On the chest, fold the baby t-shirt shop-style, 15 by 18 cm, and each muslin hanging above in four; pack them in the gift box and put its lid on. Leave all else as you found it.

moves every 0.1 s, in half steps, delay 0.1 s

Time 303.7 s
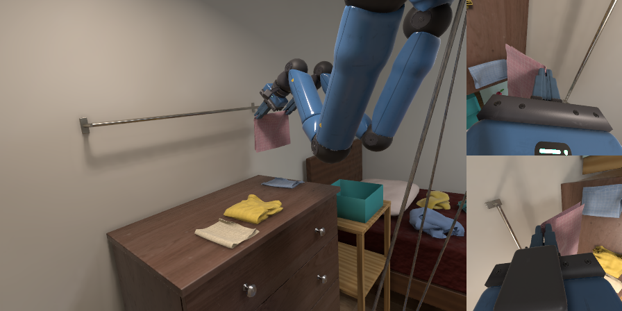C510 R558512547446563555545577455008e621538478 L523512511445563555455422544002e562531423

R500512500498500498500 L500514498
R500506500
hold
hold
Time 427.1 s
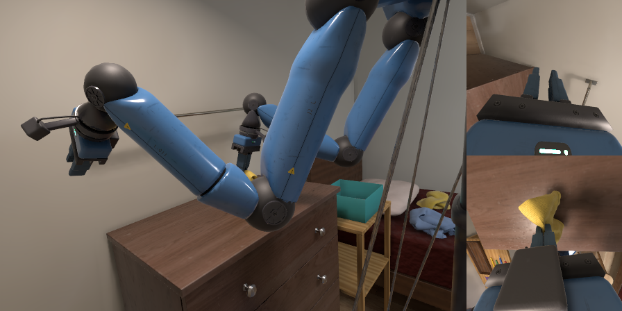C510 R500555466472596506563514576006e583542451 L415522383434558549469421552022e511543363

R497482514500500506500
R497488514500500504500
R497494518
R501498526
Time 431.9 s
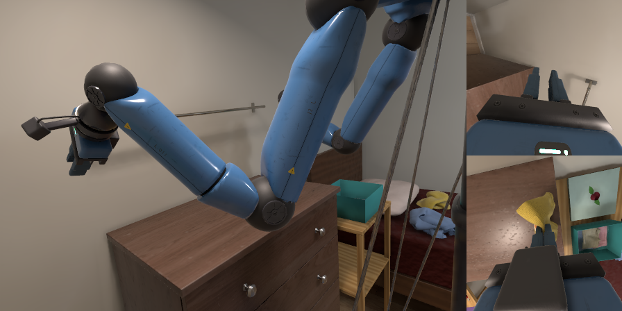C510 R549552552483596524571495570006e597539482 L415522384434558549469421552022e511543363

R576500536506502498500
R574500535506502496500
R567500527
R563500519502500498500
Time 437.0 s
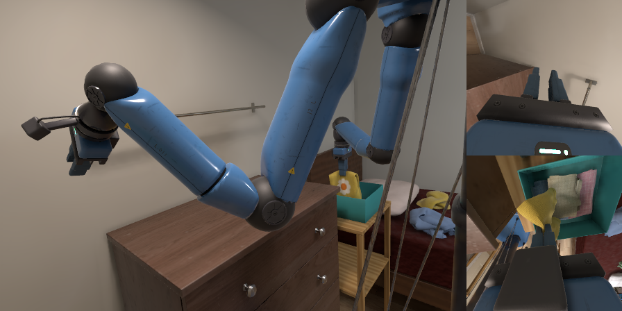C510 R620590548501600500570499571006e623548470 L415522383434558548469421552022e511543363

R492524490
R496520494
R500514500
R504508504
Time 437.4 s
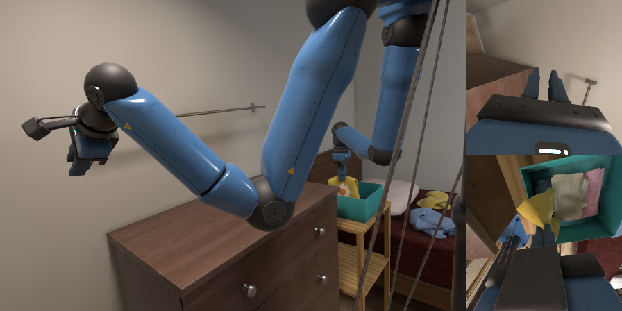C510 R618596547501600500570499571006e622549468 L415522383434558548469421552022e511543363

R510506510
R517504513502500498500
R519502517502500496500
R521502521
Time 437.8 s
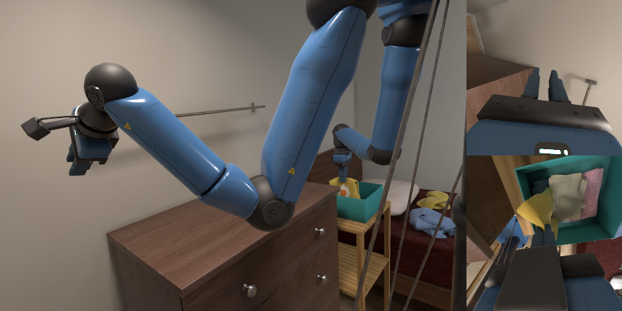C510 R620597549501600501570499571006e623548469 L415522383434558549469421552022e511543363

R521504523502500496500
R521504521
R521504521502500498500
R521504519502500498500
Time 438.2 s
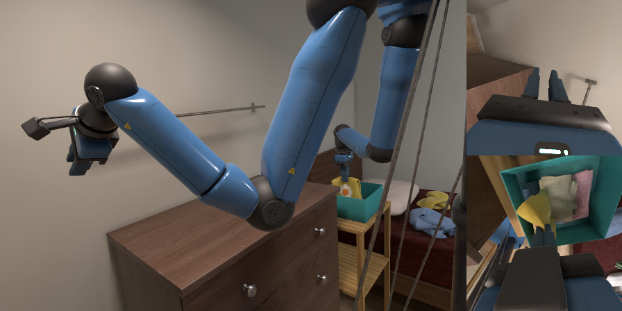C510 R625598553504600501570496571006e623547473 L415522383434558549469421552022e511543363

R519508517502500496500
R519510517
R517512517502500498500
R517514515504500498500
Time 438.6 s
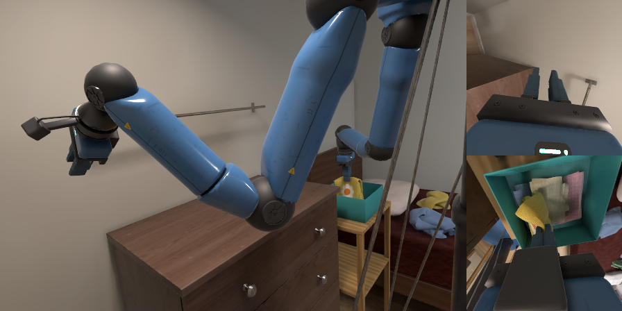C510 R629600558506600503570494571006e624546476 L415522383434558549469421552022e511543363

R517516515
R517518515
R517520517502500498500
R517520517
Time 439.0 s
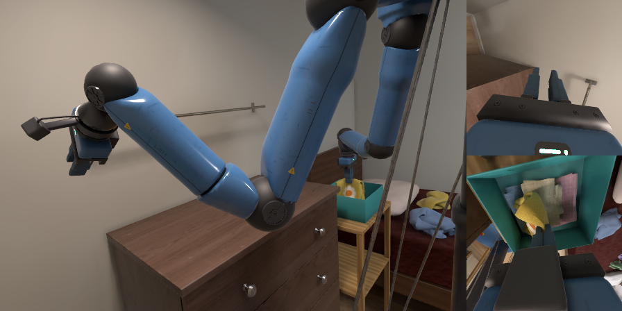C510 R633604561507600504570492571006e625545479 L415522383434558549469421552022e511543363

R517520515502500498500
R517520515
R515520515502500498500
R515520515
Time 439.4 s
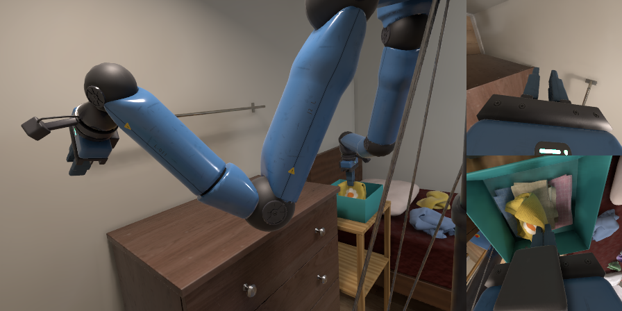C510 R637609565508600505570491571006e626543482 L415522383434558549469421552022e511543363

R517522515502500498500
R519522515
R519522517502500500500
R517526517502500498500
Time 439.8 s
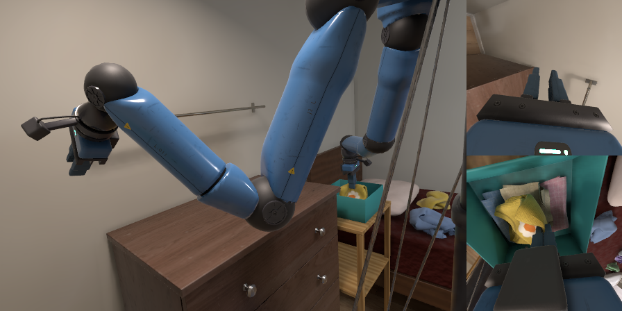C510 R640614569509599506570489571006e627541487 L415522383434558549469421552022e511543363

R517526517502500498500
R519526517
R519524517502500498500
R515522515
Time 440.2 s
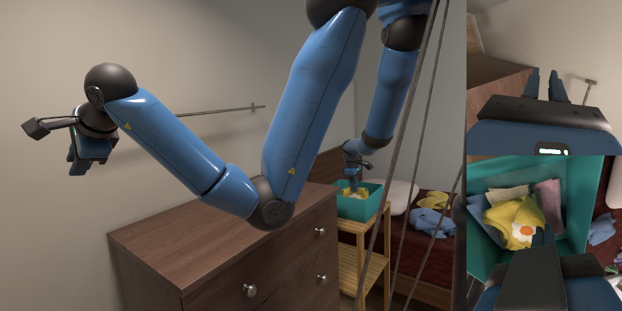C510 R644620573510599507570488571006e629538493 L415522383434558549469421552022e511543363

R513520513502500500500
R513516511
R508512508502500498500
R504508504
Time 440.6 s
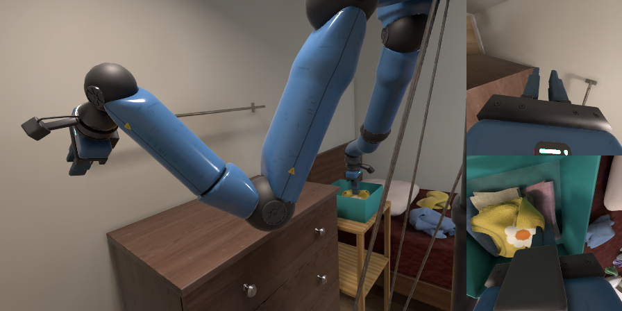C510 R647625576511599508570487571006e631533499 L415522384434558549469421552022e511543363

R502502502
hold
hold
hold
R502502502502500500504
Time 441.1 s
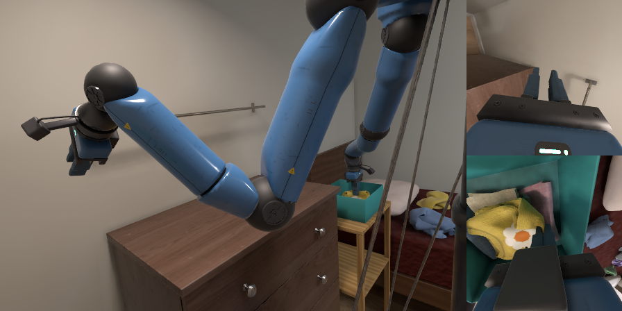C510 R648626576512599509569486571006e631532500 L415522383434558548469421552022e511543363

R504504506504500498510
R506504506504500496500
R508502508506500494515
R508500508506500494500
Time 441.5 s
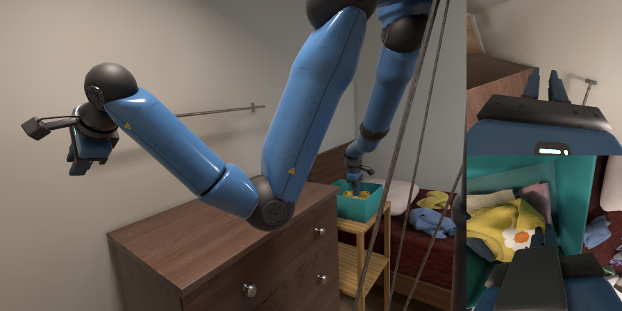C510 R649626578514598511569482570015e631532500 L415522383434558548469421552022e511543363

R508496508506500494500
R508494508508500492500
R508492506510500490500
R506486508510500492500
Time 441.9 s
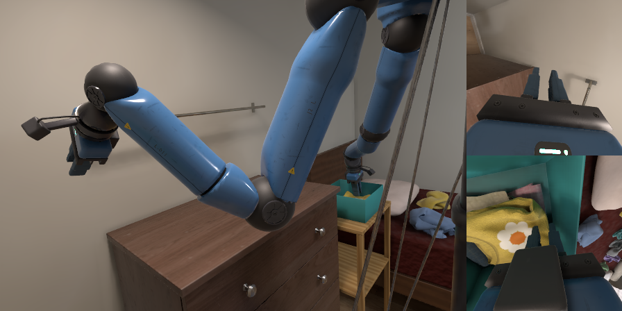C510 R651626579520597517568474569021e631533499 L415522384434558548469421552022e511543363

R506480508508500494500
R506472506
R504468502
R502468502498500500500
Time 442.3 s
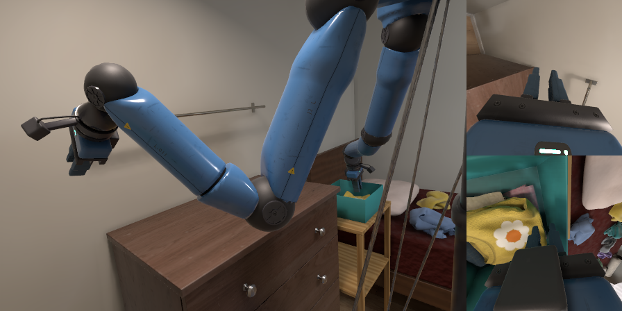C510 R652621581523595521567469568021e630537494 L415522383434558548469421552022e511543363

R498470496496500502500
R496464494496500504500
R494458492494500506500
R494454490494500506500
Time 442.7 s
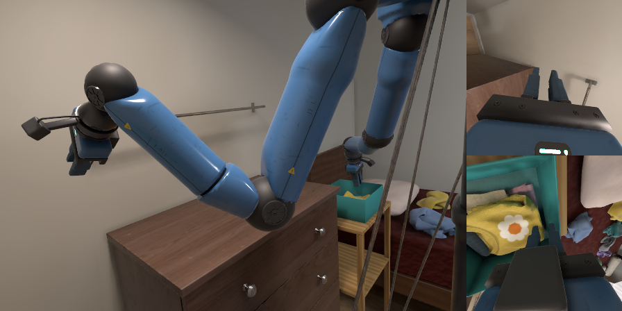C510 R651613580521596519567472568021e629538492 L415522384434558548469421552022e511543363

R491456488492500506503
R489456484492500508500
R485454485492500508500
R483456479492500510500
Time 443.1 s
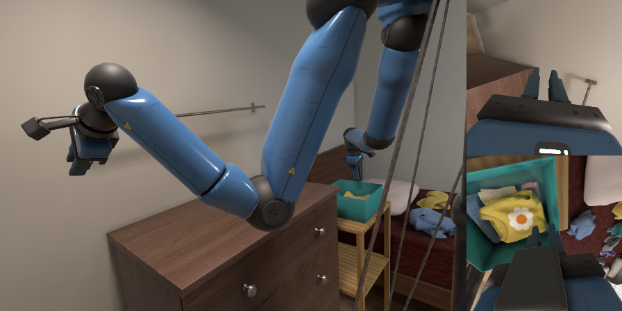C510 R649603577515598514569479570021e630539490 L415522383434558548469421552022e511543363

R479454477490500510500
R479458475490500510500
R479462479492500508500
R485472483494500506500
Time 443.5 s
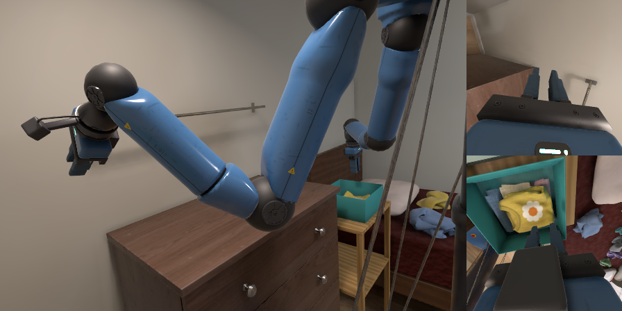C510 R645593572508599508570489571024e629540488 L415522383434558548469421552022e511543363

R489482488496500506500
R496492494
hold
hold
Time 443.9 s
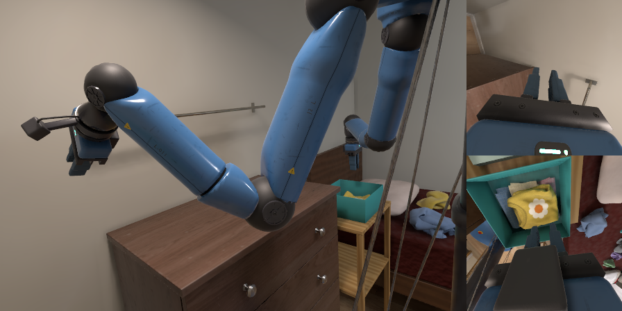C510 R643590570505600505570493571024e629540488 L415522383434558548469421552022e511543363

R490494508500500502504
R479488517502500504510
R469484525504500504500
R461482532504500506512
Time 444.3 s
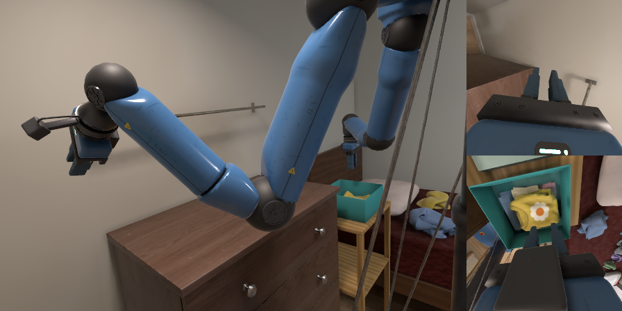C510 R640588572503600506570493571033e629540489 L415522383434558548469421552022e511543363

R456480536506500508500
R454482538506500508506
R454486538506500508500
R454490536506500508504
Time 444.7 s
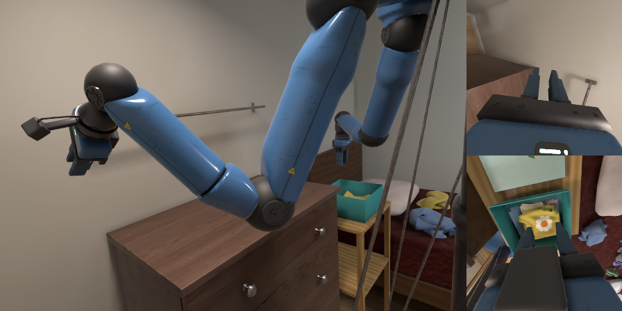C510 R630584580498599511571494571046e627537494 L415522383434558548469421552022e511543363

R452496536504500508500
R450498536504500508505
R444498539504498508500
R440500541504498508505
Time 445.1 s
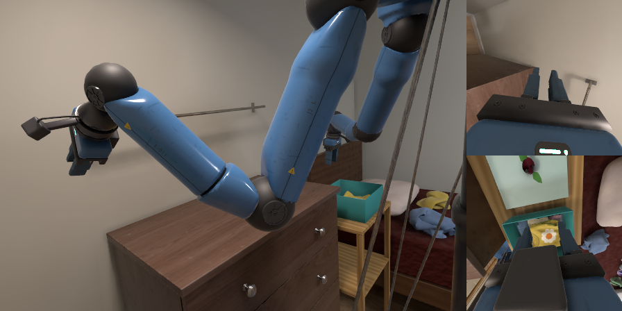C510 R618583588492599514571496571055e624533500 L415522383434558548469421552022e511543363

R440500541504500508500
R442500539502500508503
R448498535502500508500
R455498530502500508500
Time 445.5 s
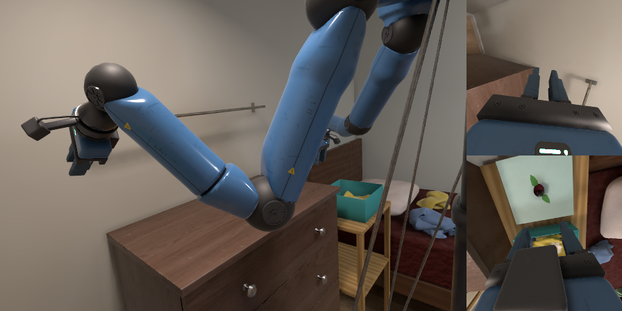C510 R605584597487598516571498571063e619526507 L415522383434558548469421552022e511543363

R467498522
R481498513502500502500
R490498504
hold
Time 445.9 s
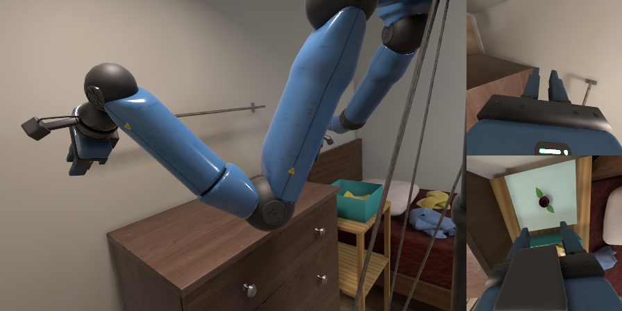C510 R599584601484597517571500571063e617521512 L415522384434558548469421552022e511543363

hold
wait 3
R500500500
R498500498 B500498500
R494500494 B500496500
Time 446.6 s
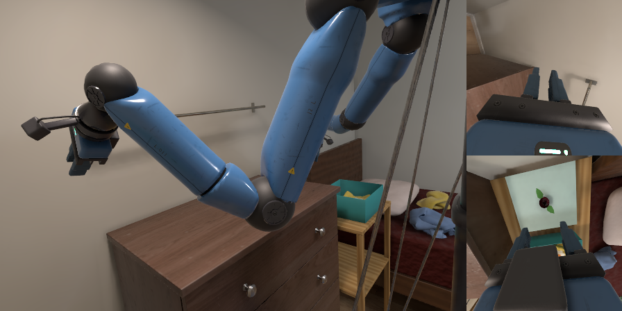C510 R598583601484597517571500571063e617521512 L415522384434558548469421552022e511543363

R492500492 B500494500
R492502490 B500493500
R489500488 B500491500
R487500485 B500490500
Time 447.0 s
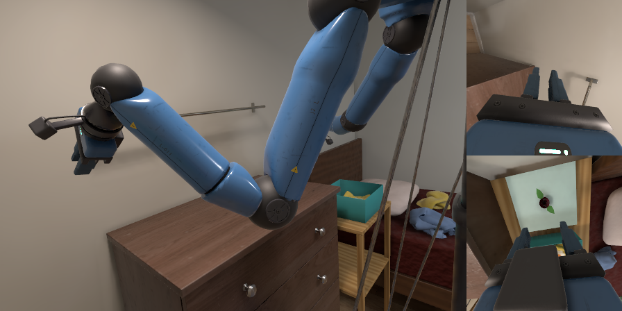C510 R598583601484597517571500571063e617523512 L417522385434558549469421552022e512543364

R483500483 B500488500
R481502481 B500487500
R481500481 B500486500
R481500479 B500485500
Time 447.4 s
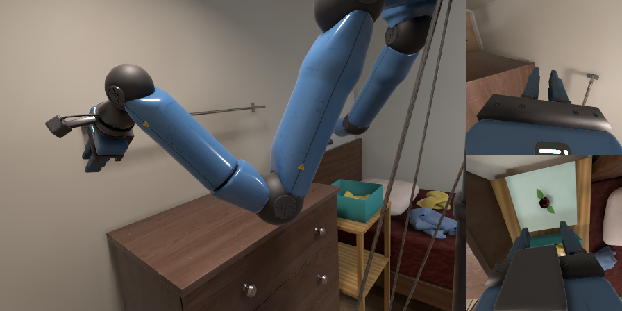C510 R598583601484597517571499571063e620526512 L421522389434558548469421552022e516543368

R477500479 B500485500
R477500479 B500485500
R479500477 B500484499
R477498475 B500484499
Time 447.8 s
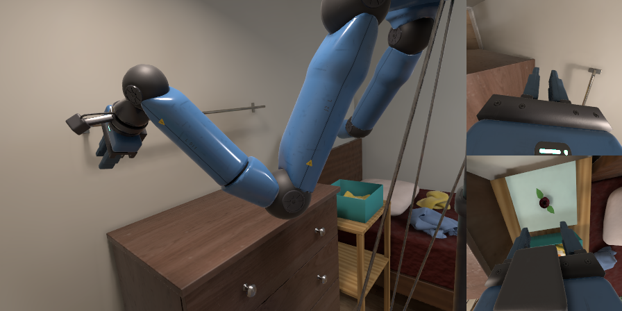C510 R598583601484597517571499571063e623530512 L426522394434558548469421552022e521543373

R477500477 B500485500
R479500481 B500485500
R481500479 B500486500
R481500481 B500487500
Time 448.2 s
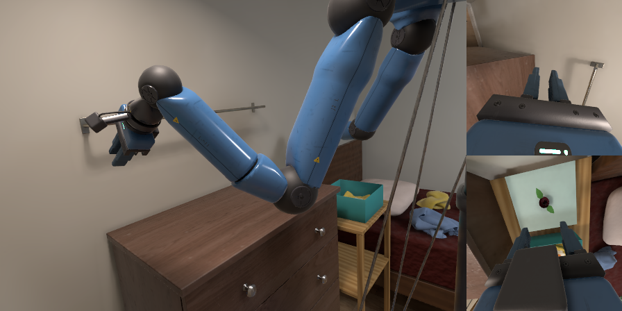C510 R599583601484597517571499571063e626533513 L431522399434558549469421552022e526543378

R483498483 B500488500
R485498485 B500489500
R487500489 B500491500
R489500488 B500493500
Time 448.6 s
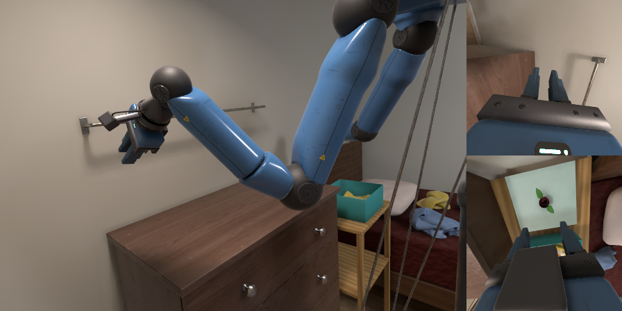C510 R599583601484597517571500571063e629535514 L434522403434558549469421552022e529543382

R492498490 B500495500
R494498494 B500496500
hold
R500500498
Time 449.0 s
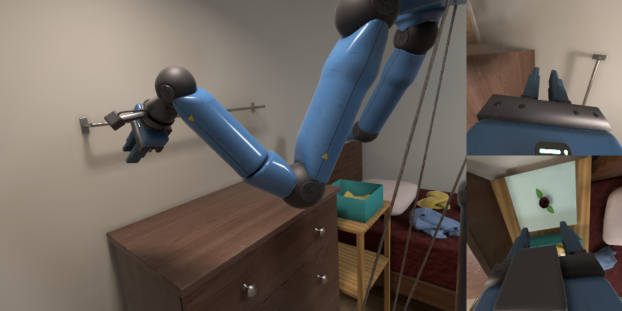C510 R599583601484597517571500571063e630536515 L436522405434558549469421552022e531543383

hold
hold
hold
hold
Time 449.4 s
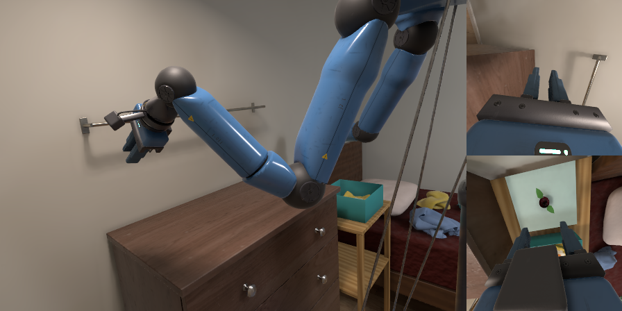C510 R598583601484597517571500571063e630536515 L436522404434558549469421552022e531543384

L500500500
R500510500e500510500 L500510500e500510500
R500524500e500526500 L500524500e500526500
R500538500e500538500 L500538500e500538500
R500548500e500542498 L500548500e506544500
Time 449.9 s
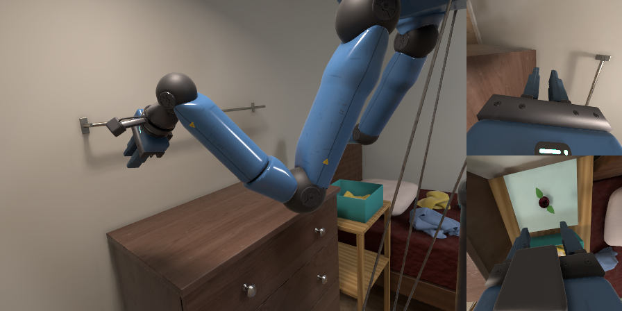C510 R599587601484597517571500571063e630538515 L436526405434558549469421552022e531546384

R500550500e500542498 L500550500e508544502
R500542500e500540500 L500542500e502540500
R500538500e500540500 L502538500e500540500
R500540500e500540500 L502540500e500540500
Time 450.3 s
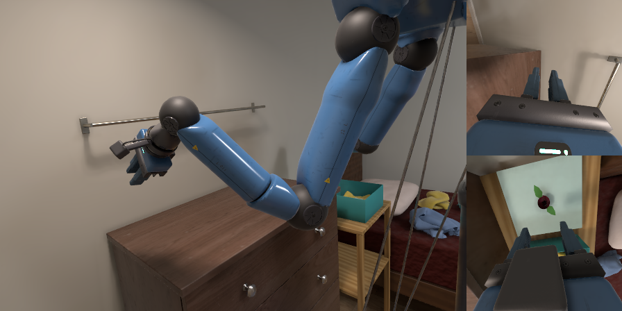C510 R598598601484597517571500571063e630547514 L435536405434558549469421552022e532556384

R500540500e500540500 L500540500e500540500
R500536500e500540500 L500536500e498538500
R500526500e500540500 L500528500e492536498
R500514500e500526502 Le492524498
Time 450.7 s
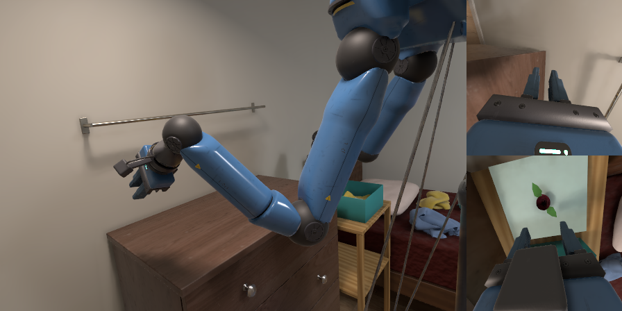C510 R598606601484597517571500571063e630556514 L436545405434558549469421552022e532565384

R500502500 L500502498
hold
hold
hold
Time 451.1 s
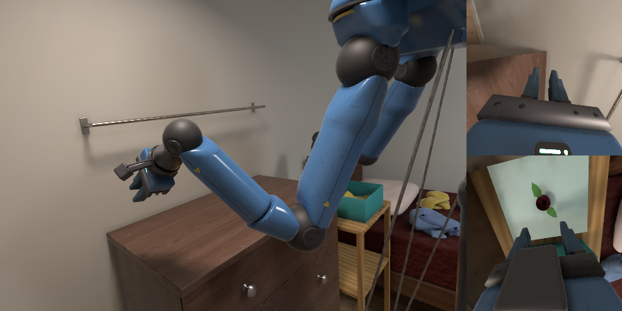C510 R598607601484597517571500571063e630560515 L436546404434558549469421552022e531567383

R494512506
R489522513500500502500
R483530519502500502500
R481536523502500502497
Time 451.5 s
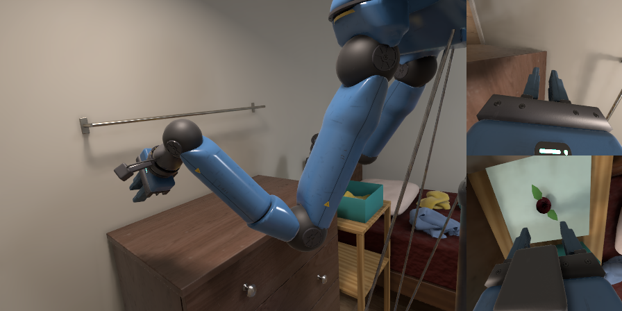C510 R597611603483597517571500571063e629559516 L436546404434558549469421552022e531567383

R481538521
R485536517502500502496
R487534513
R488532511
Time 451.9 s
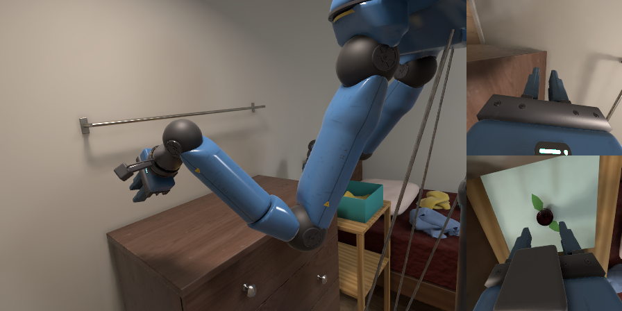C510 R593619607482597518571500571059e627555520 L436546405434558549469421552022e531567384

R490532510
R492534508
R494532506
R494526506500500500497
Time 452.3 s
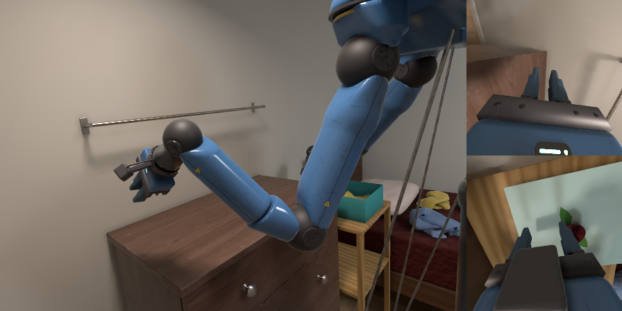C510 R591627609482597518571500571059e625551524 L436546404434558549469421552022e531567384

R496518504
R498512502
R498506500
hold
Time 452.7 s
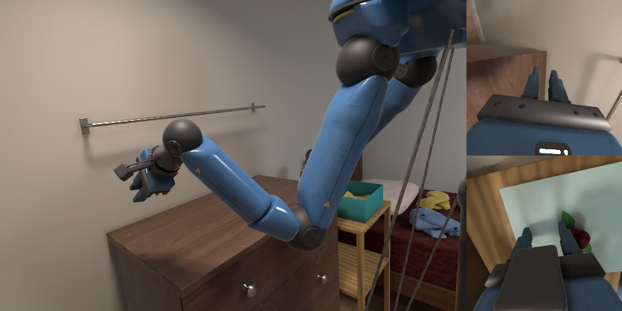C510 R590631610482597518571500571056e624548527 L436546405434558549469421552022e531567384

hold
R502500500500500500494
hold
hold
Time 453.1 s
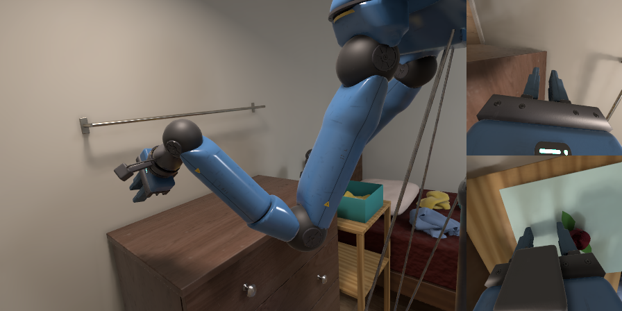C510 R590631610482597518571500571050e624547528 L436546404434558549469421552022e531567383

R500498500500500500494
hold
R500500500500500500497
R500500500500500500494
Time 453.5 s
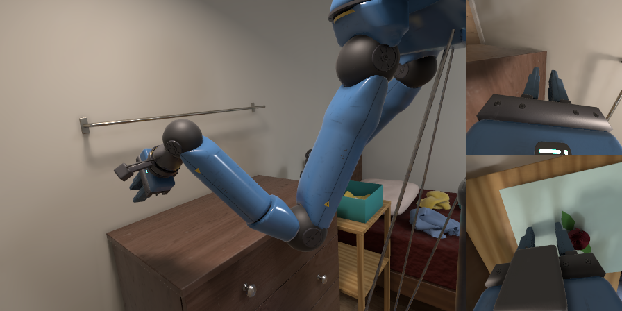C510 R590631610482597518571500571041e624547528 L436546404434558549469421552022e531567384

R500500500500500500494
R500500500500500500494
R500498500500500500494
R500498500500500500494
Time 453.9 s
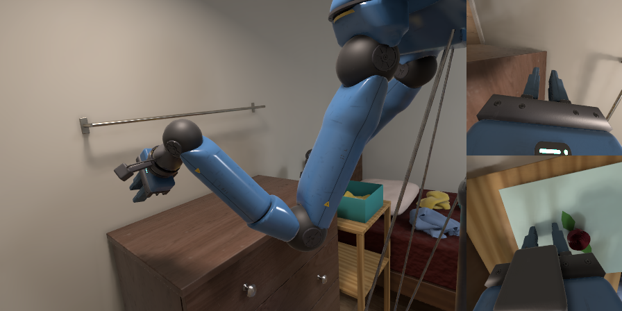C510 R590631610482597518571500571029e624547528 L436546404434558549469421552022e531567384

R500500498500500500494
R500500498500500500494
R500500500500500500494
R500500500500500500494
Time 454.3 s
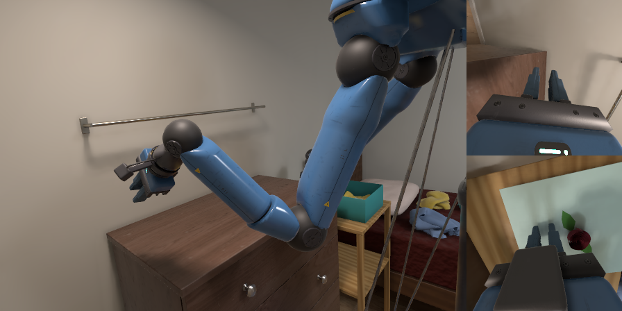C510 R590631610482597518571500571017e624547528 L436546404434558549469421552022e531567384

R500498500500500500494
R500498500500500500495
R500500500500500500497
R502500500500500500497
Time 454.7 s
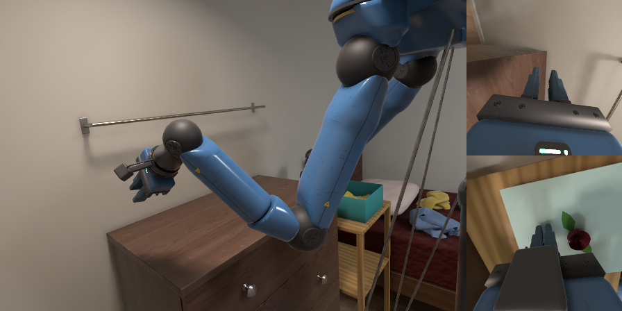C510 R590631610482597518571500571005e624547528 L436546404434558549469421552022e531567384

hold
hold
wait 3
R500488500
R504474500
